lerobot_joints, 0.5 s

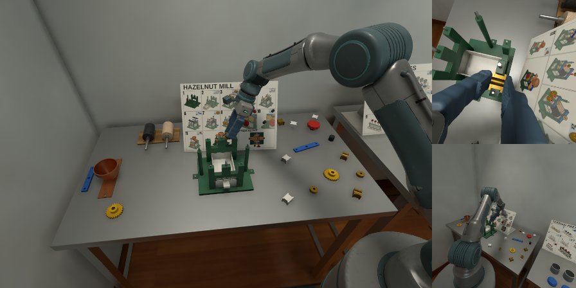R joints -23 48 75 29 59 100, 608 362 147, -15 39 -91, 99 0 -16, 25. Torso joints 192. Base. Camera -80 459 713, 74 -5 -67, -8 -100 -2
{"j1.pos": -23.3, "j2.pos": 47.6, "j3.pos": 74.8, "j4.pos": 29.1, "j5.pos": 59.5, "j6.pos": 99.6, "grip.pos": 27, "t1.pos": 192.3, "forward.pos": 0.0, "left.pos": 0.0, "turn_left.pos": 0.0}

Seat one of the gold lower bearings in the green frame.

{"j1.pos": -23.7, "j2.pos": 47.4, "j3.pos": 75.2, "j4.pos": 29.2, "j5.pos": 59.1, "j6.pos": 99.8, "grip.pos": 0, "t1.pos": 192.3, "forward.pos": 0.0, "left.pos": 0.0, "turn_left.pos": 0.0}
